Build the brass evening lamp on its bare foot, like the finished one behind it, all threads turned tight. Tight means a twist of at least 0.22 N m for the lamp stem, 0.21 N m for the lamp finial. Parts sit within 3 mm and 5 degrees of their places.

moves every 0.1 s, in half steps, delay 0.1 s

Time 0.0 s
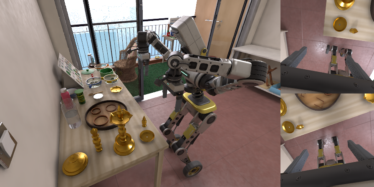C533 R503594471500600500466500594110e516552541 L536601392500600500466500594110e606555378

hold
L489504502500498500500
L474510507500496500500
L457524511500492500500
L444540513500488500500
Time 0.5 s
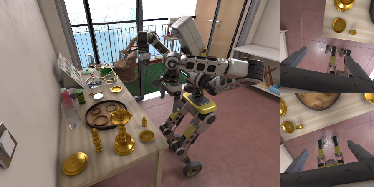C533 R503594471500600500466500594110e516552541 L532602392500600500464500593110e604554379

L440558512500486500500e439516500
L440570512500488500500e437534487
L444578513500488500500e441538488
L450584512500486502500
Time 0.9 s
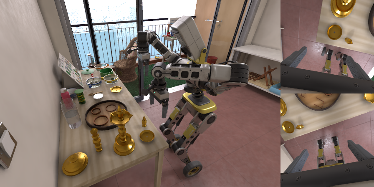C533 R503594471500600500466500594110e516552541 L519615395501600500455500589110e591557379

L459588510500486502500
L464588507500488500500
L470592506500488500500
L474594507500486502500
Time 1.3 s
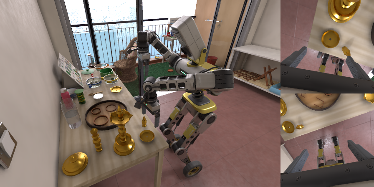C533 R503594471500600500466500594110e516552541 L510637397501600500446500584110e577564379

L483586505500486502500
L489572502500488502500
L494554501500490500500
L498538500500492500500
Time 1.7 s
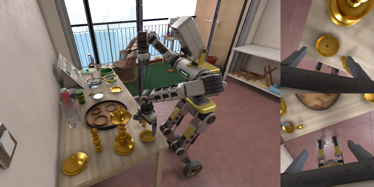C533 R503594471500600500466500594110e516552541 L507651398500600500439500579110e572569380

L500522500500494500500
hold
hold
L500502500
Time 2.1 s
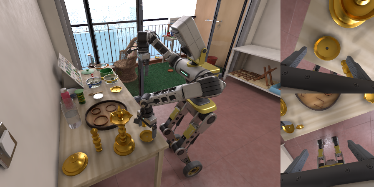C533 R503594471500600500466500594110e516552541 L507655398500600500436500577110e570571380

L502516500
L504534501
L504546501
L500548500
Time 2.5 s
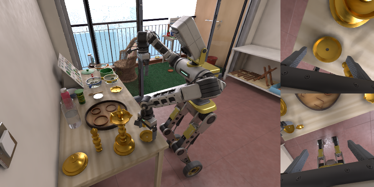C533 R503594471500600500466500594110e516552541 L508660398500600500436500577110e569572380

L500540502
L500528500
L500514500
hold
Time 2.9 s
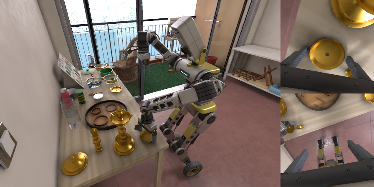C533 R503594471500600500466500594110e516552541 L508668398500600500436500577110e567576380

hold
hold
L500500500500500500460
L500500500500500500460
L500500500500500500460
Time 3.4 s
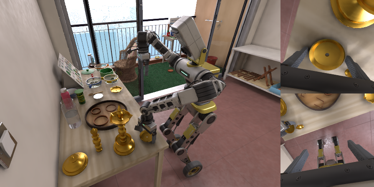C533 R503594471500600500466500594110e516552541 L508668398500600500436500577090e566576380

L500500500500500500490
L500500500500500500490
L500500500500500500490
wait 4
L502482498
L505464497500498500500
L514442493500492502500
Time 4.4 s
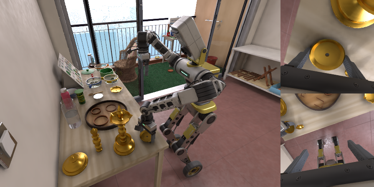C533 R503594471500600500466500594110e516552541 L508666398500600500436500577090e568574380

L530428484500486500500
L548420473500484500500
L564420466502484500500
L574428460500482500500
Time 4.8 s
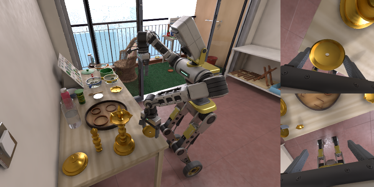C533 R503594471500600500466500594110e516552541 L516651394499600500429500570090e583567375

L581434456500482498500e600496470
L583440454500482498500
L586444452500484498500
L588448451498484498500
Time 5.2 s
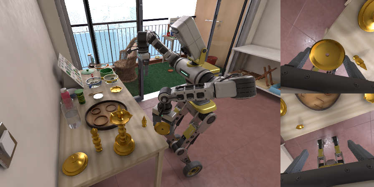C533 R503594471500600500466500594110e516552541 L533637385499600500420499560090e605568369

L590452451500482498500
L592456452500482500500
L587460453500484500500
L560474468498490498500
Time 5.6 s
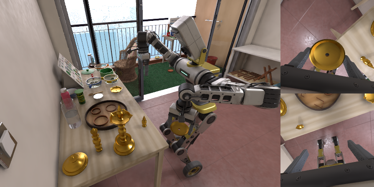C533 R503594471500600500466500594110e516552541 L549628376499600501414499551090e621576367

L530486482498494498500
L517492489498496498500
L516492491
L516494491500498500500
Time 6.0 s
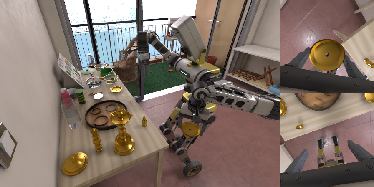C533 R503594471500600500466500594110e516552541 L558624370500600500411500546090e629588365

L516492491500496500500
L516492491
L516492491500498498500
L516494491500496500500
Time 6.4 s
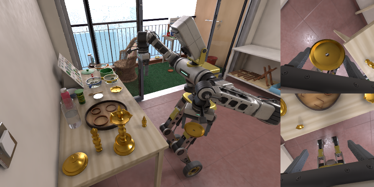C533 R503594471500600500466500594110e516552541 L562623368500600500410499544090e630593364

L516494491500496500500e506522499
L516492491500496500500e506514499
L516490491e512496502
L523490488498496500500
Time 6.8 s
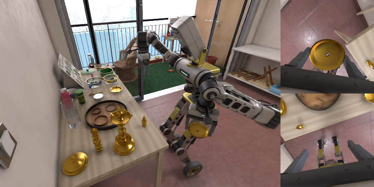C533 R503594471500600500466500594110e516552541 L565621367500600500409500542090e631597365

L532486482500494500500
L539486480500492500500
L539486480500494500500e548448535
L539486480500494500500e547448538
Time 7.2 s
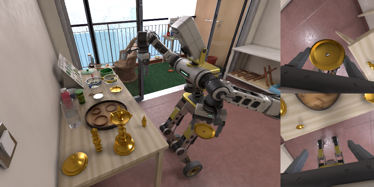C533 R503594471500600500466500594110e516552541 L571619363500600500408500538090e639588369

L557480471500490500500e554436554
L580474458500484500500e558438565
L595470448500482500500e555460560
L595472448500482500500e545482548
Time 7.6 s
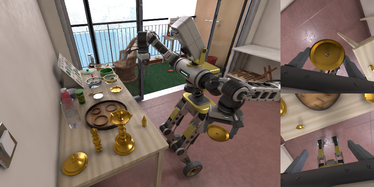C533 R503594471500600500466500594110e516552541 L586615355500600500404500530090e653574383

L592478450500484500500
L587484455498484498500
L571494462498486498500
L553502470500488498500
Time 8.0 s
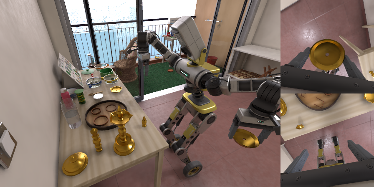C533 R503594471500600500466500594110e516552541 L603611346499600500402499519090e659573389

L530504482
L511500494
L500498500498500500500
hold
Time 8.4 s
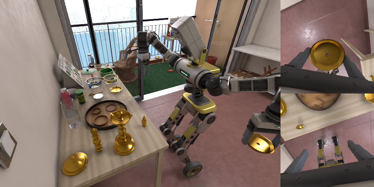C533 R503594471500600500466500594110e516552541 L611611342500600501401500514090e661573391

hold
R500492500e500492500 L500492500e500492500
R500480500e500478500 L500478500e500478500
R500464500e500464500 L500462502e500464500
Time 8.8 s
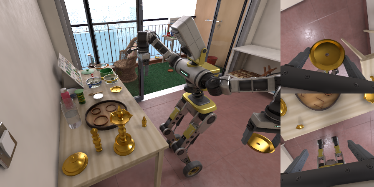C533 R503592471500600500466500594110e516550541 L611610342500600500401500514090e661571391

R500452500e500456498 L500452502e498456500
R500446500e502454498 L500446500e498454500
R500450500e502456498 L500448500e498454500
R500458502e500458500 L500456500e498458500
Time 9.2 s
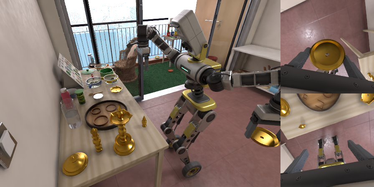C533 R503582471500600500466500594110e517540541 L611600342500600500401500514090e661562391

R500460502e500460500 L500458500e500458500
R500462500e500460502 L500462500e500460500
R500460500e500460500 L500458500e500460500
R500462500e500460500 L500460500e500460500
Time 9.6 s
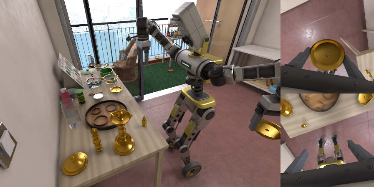C533 R503573471500600500466500594110e517532541 L611591342500600500401500514090e661553391

R500468500e498462502 L500466500e502462500
R500480500e495470503 L500480502e502472500
Le502488500
hold
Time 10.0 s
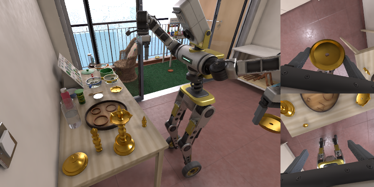C533 R503567471500600500466500594110e516526541 L611585342500600500401500514090e661547391

hold
hold
L500498500
B504500500
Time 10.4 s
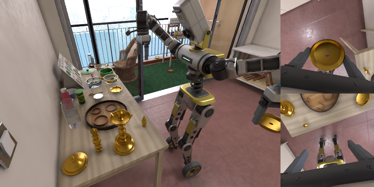C533 R503568471500600500466500594110e516526541 L611585342500600500401500514090e661547391

B514500500
R498502500 B529500500
B543500500
B553500501
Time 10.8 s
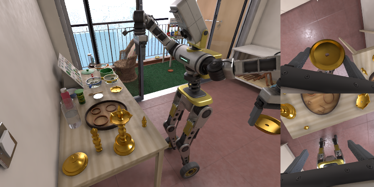C533 R496567469500600500466500594110e511526539 L603585339500600500401500514090e656547389

B558500501
B559500501
B554500500
B545500500
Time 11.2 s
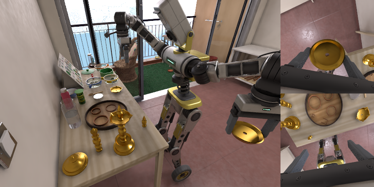C533 R469568459500600500466500594110e483526529 L577585330500600500401500514090e628547379

B533500500
B518500500
B505500499
B498500494
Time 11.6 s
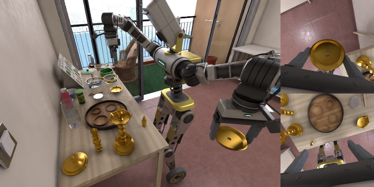C533 R460568456500600500466500594110e474526526 L568585326500600500401500514090e619547376

B498500487
B499500479
B501500472
R498500502 B501500465
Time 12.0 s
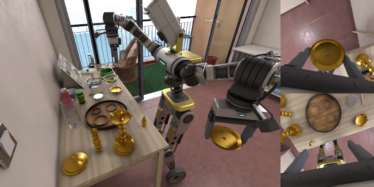C533 R461568461500600500470500595110e476526529 L562585326500600500402500518090e616547374

L500498500 B501500458
R500500502 L498498500 B500500452
B500500447
B500500441
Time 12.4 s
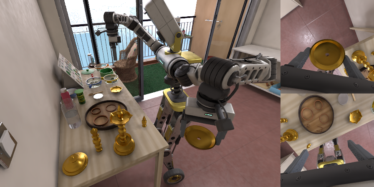C533 R459568476500600500485500599110e485526542 L539585328500600500406500533090e598547366

L500498502 B500500436
R500500502 B500500431
B500500427
B500500424
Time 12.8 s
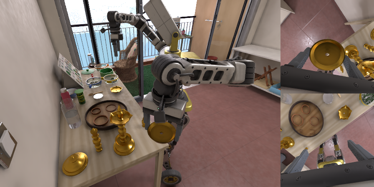C533 R461568496500600500505500600110e500526556 L509585335500600500414500551090e575547361

B500500421
B500500418
B500500416
L500498502 B500500415
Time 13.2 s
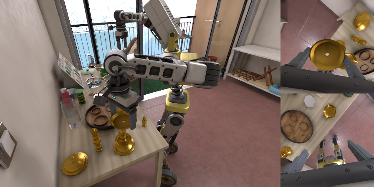C533 R468568520500600500529500596110e521526568 L476585351500600500429500570090e546547360

B500500415
B500500415
L500500500 B500500415
B500500416
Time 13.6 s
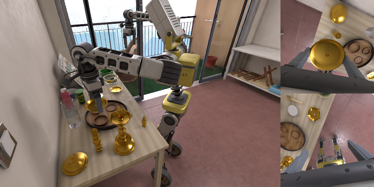C533 R482568541500600500552500585110e545526575 L447585377500600500449500586090e517547368

B500500418
B500500421
B500500424
B500500428
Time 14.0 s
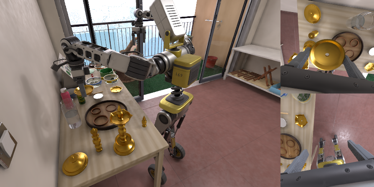C533 R498568556500600500569500572110e563526576 L429585403500600500468500595090e498547377

L500498498 B500500432
B500500436
B500500441
B500500447
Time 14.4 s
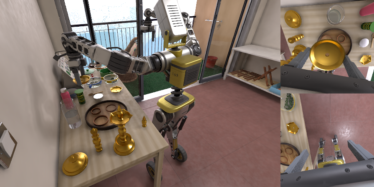C533 R515568567500600500582500557110e583526573 L417585430500600500488500599090e479547392

B500500453
B500500459
L500498498 B500500466
B500500473
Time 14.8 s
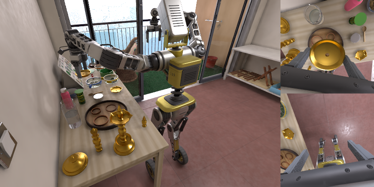C533 R528568573500600500590500544110e599526568 L411585452500600500503500600090e466547407

B500500480
R498500498 L500500498 B500500487
B500500494
L500498498 B498500498
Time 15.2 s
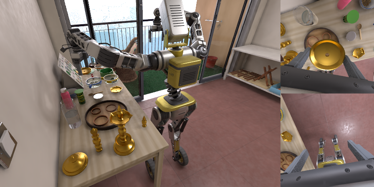C533 R532568574500600500591500540110e603526566 L410585458500600500507500600090e463547411

B495500500
R500498500 B495500500
hold
B499500500
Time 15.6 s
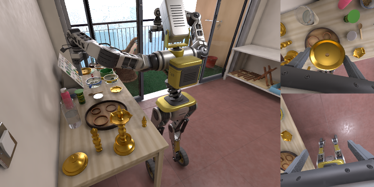C533 R533567572500600500591500540110e603526564 L411585456500600500507500600090e464547409

B498500500
B497500500
B496500500
B496500500
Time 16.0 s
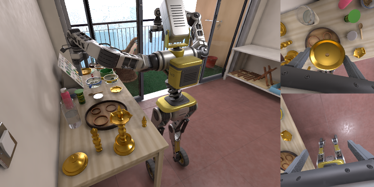C533 R533567571500600500591500540110e604526564 L411585455500600500507500600090e464547409

B495500500
B494500500
B493500500
B492500500
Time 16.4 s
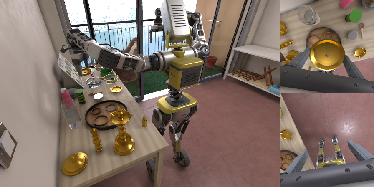C533 R534568569500600500591500540110e605526561 L412585453500600500507500600090e465547406

B491500500
B491500500
B491500500
B490500500
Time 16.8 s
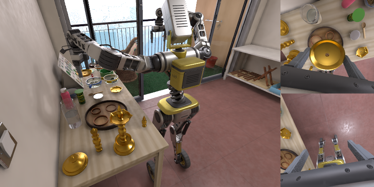C533 R536568566500600500591500540110e606526558 L414585450500600500507500600090e466547403

B489500500
B489500500
B490500500
B490500500
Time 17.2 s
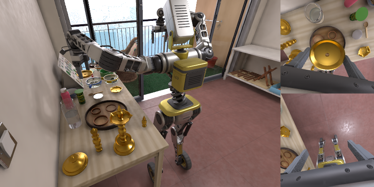C533 R538567561500600500591500540110e608526553 L416585445500600500507500600090e469547398

B489500500
B489500500
B489500500
B489500500
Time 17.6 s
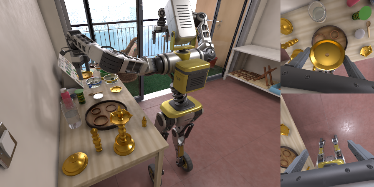C533 R539567558500600500591500540110e610526550 L418585441500600500507500600090e470547395

B490500500
B490500500
B491500500
B491500500
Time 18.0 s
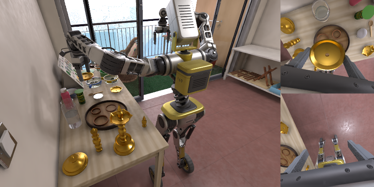C533 R541568554500600500591500540110e611526546 L419585437500600500507500600090e472547391

B492500500
B492500500
B493500500
B494500500
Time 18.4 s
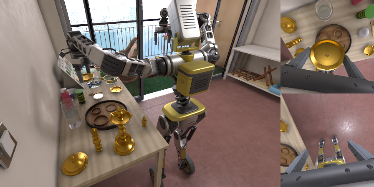C533 R543568550500600500591500540110e613526542 L421585434500600500507500600090e474547387

B495500500
B496500500
B496500500
hold
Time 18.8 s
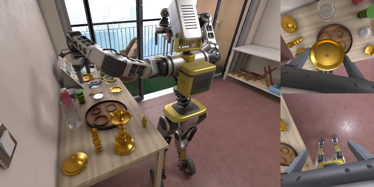C533 R543568548500600500591500540110e614526540 L422585432500600500507500600090e474547385

B498500500
hold
hold
hold
hold
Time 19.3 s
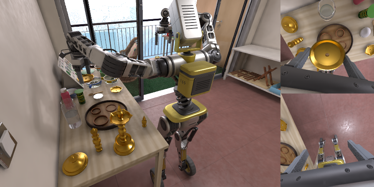C533 R544568548500600500591500540110e614526540 L422585432500600500507500600090e474547385

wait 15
B500500503
B500500513
B500500529
B500500544
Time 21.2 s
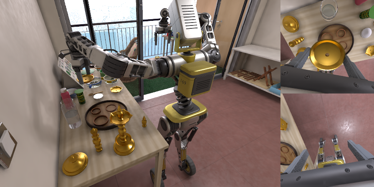C533 R541568547500600500590500543110e613526540 L422585428500600500504500600090e475547383

R498500498 L501500496 B500500557
L501498496 B500500565
R498500500 B500500570
L500498498 B500500571
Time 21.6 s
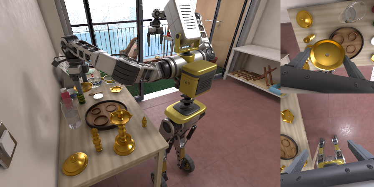C533 R522568539500600500580500560110e593526547 L430585398500600500484500599090e492547365

R500500500 B500500568
B500500561
B500500550
L500498502 B500500536
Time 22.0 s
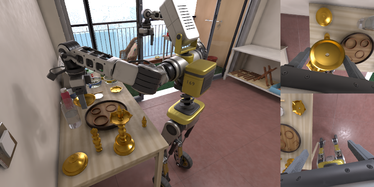C533 R507568529500600500568500574110e575526549 L442585373500600500467500594090e509547352

L499498504 B500500521
R502500502
L499500504
R502500502
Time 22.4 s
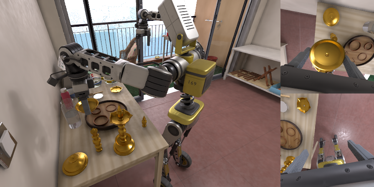C533 R504568526500600500565500576110e571526549 L445585369500600500463500593090e513547350

hold
L500498500
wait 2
L487502495500502500500
L472510488500506500500
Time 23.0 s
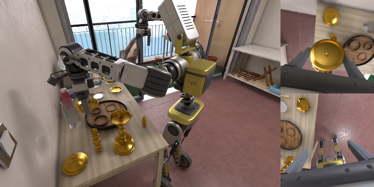C533 R504568527500600500565500576110e572526550 L445585369500600500463500593090e512547350

L457524481500510500500
L448540477500512500500
L442558474500512500500
L442572474500512502500
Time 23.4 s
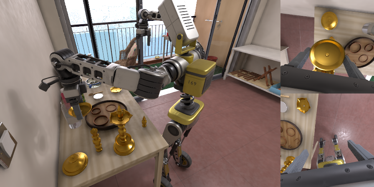C533 R504568527500600500565500576110e572526550 L436590365500600500469500595090e506550350

L446580476500512502500
L451582480500514502500
L457586481498514500500
L462590484498512500500
